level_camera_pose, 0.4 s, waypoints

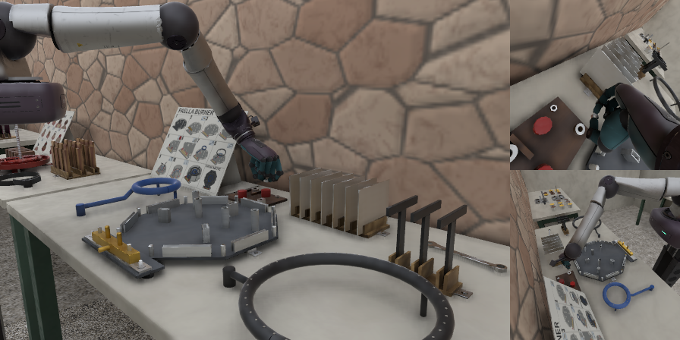R 27 297 1156, 0 100 0, 85 0 -53, 2, tips 18 34 106, 19 58 108, 7 44 65, -10 40 58, -21 41 52. Base. Camera 1189, 0 22 98, 100 2 0
R507574539500600500585500447002t500500500i500500500m500500500r500500500l500500500 B500500500

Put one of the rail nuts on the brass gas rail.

R489567510500600500559500420000t501506497i501494497m500501499r500501499l500501499
